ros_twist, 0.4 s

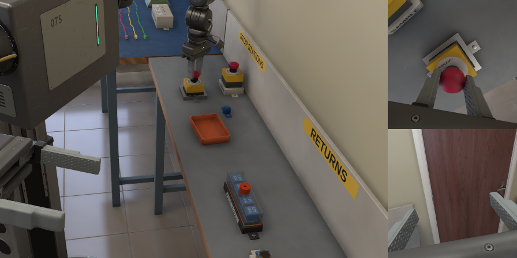R 460 -459 1358, 96 26 -7, 27 -95 17, 110. L 166 617 946, 0 0 -100, -22 -97 0, 35. Camera 728 -783 1724, -30 77 -56, 91 40 6

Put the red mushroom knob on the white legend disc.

right_twist: {linear: {x: 0.000, y: 0.000, z: 0.000}, angular: {x: 0.00, y: 0.00, z: 0.00}}
right_gripper: {position: 0.110}
left_twist: {linear: {x: 0.000, y: 0.000, z: -0.001}, angular: {x: 0.00, y: 0.00, z: -2.05}}
left_gripper: {position: 0.026}
